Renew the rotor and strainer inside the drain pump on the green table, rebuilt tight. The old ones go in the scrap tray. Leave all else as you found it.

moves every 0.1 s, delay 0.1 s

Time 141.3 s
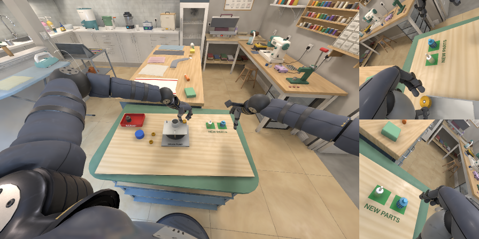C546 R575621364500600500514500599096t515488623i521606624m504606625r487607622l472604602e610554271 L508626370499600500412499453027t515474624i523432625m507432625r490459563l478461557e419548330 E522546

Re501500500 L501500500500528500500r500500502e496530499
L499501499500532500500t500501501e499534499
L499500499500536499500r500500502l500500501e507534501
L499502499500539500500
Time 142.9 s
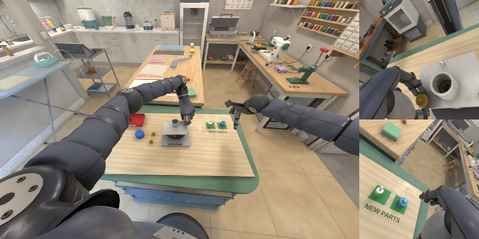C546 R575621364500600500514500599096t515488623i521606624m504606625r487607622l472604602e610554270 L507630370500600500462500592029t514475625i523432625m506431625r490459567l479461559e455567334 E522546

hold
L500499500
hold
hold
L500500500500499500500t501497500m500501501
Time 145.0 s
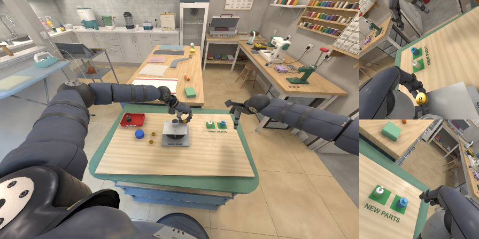C546 R575620364500600500514500599096t515488623i521606624m504606625r487607622l472604602e611554270 L507629370499600500406499465015t515467624i524437625m506437625r491459557l479459552e417555329 E522546

L501499500500472499500r499499499l500499499
L500499500500473500500t503482494i498507498m500507497r499499499
L501499500500470500500t503480493i498509497m500508496
L502499500500464500500t502485495i499507498m500506497r500499499
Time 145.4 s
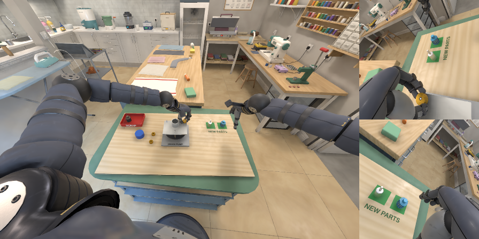C546 R575620364500600500514500599096t515488623i521606624m504606625r487607622l472604602e610554270 L507629369500600500429500429015t515467624i523436625m506437625r490458556l478458551e418552329 E522546

L502499501500459500500t502484495i499508498e516506507
L501498501500454500500t503480493i498509497m500508497
L501499501500449500500t504477491i498510496m500510496e536506511
L501499502500445500500
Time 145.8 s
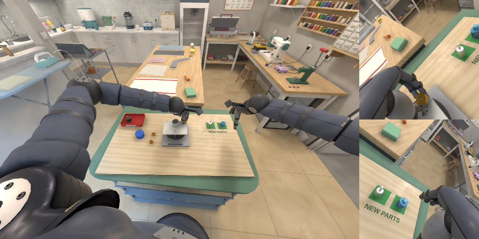C546 R575621364500600500514500599096t515488623i521606624m504606625r487607622l472604602e611554271 L507630369501600499480500402015t514467624i523437625m506437625r490457556l478458551e424555332 E522546

L501498502500445501500
L501498501500451501500t504476491e543507506
R500500500 L501498501500460501500
L500498501500475501500
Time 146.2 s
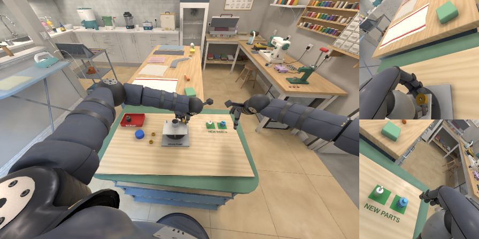C546 R575621364500600500514500599096t515488623i521606624m504606625r487607622l472604602e610554271 L507630369501600500558500418015t514468624i523438624m506437625r490457556l478458551e445559335 E522546

L500498501500490501500
hold
hold
L499498501500503500500t503485495i499506499m499506498
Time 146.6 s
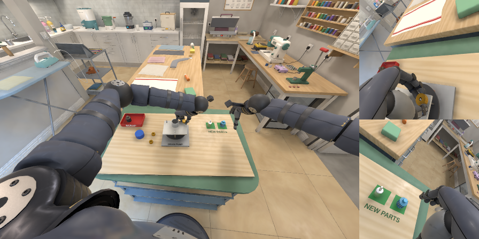C546 R575621364500600500514500599096t515488623i521606624m504606625r487607622l472604602e610554271 L508630369500600500564500423015t514468624i523437624m506437625r490457556l478458551e448560335 E522546

L499497502500509500500t501496499i500501500m500501500
L499496502499526500500t500501500i500499500m500499500
L499495502499543500500t500502500i500498500m501497500e465488497
R498500500 L498495501500550500500t500502500i500496500m500496500e457485494
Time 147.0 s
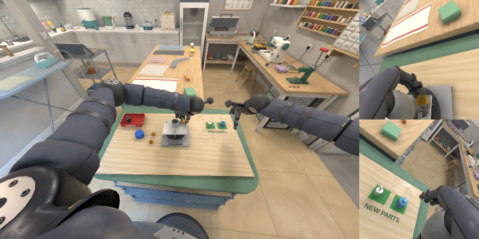C546 R575621364500600500514500599096t515488623i521606624m504606625r487607622l472604602e610554270 L508628370500600500532500405020t515471625i523436625m506436625r490457556l478458551e438557335 E522546

R499500500 L498497500500552500500t499502499e456490491
L498499499499553500500i500500499m500498500
L499500500500552500500i500501500
R500500500e501500500 L500498501500545500500t500502500i500500501r500501502l500501502e478488492
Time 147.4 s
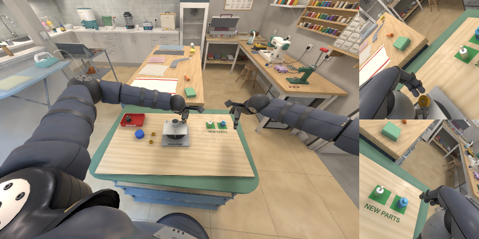C546 R575621364500600500514500599096t515488623i521606624m504606625r487607622l472604602e611554271 L508627370500600500456500410025t514473624i523435624m506433625r490457556l478458551e421554331 E522546

L501497501500538500500i500498501m500499500r500501504l501502503
L501495500500534500500t501501500r500503505l501502506
R501500499 L500497500500531500500i500498500r500501506l500501503
L500499501500529499500
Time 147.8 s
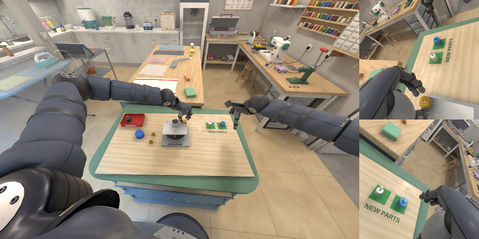C546 R575621364500600500514500599096t515488623i521606624m504606625r487607622l472604602e610555271 L508626370499600500416499445027t514474624i524433625m506432625r490460562l479460556e418550329 E522546

L500500501500528499500r500499503l500500502
Re500500501 L500500500500529500500r500500502e500524500
L500500499500534500500r500500502e504536501
L499501498500538500500l500500502e511538502
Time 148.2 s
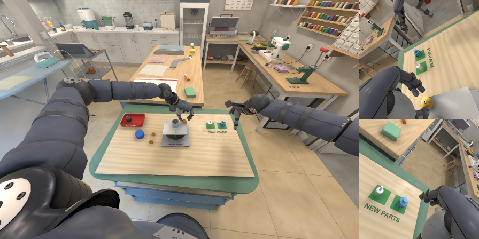C546 R575621364500600500514500599096t515488623i521606624m504606625r487607622l472604602e611555270 L508626370499600500402500480028t515474624i524432625m506432625r490459565l478460558e418555329 E522546

L499503499500542500500t500501501
L499506500500547500500
L500506500500551500500l501501501
L500506499500553500500
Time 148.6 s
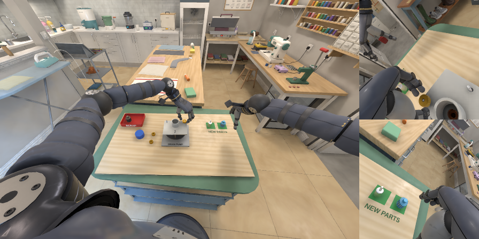C546 R575621364500600500514500599096t515488623i521606624m504606625r487607622l472604602e611554270 L507628370500600500416500554029t515475625i524432625m506432625r490459566l478460559e433569333 E522546

L500505499501548501500
L500503499501539501500e550494505
L500501500501526501500
L499499501501512501500
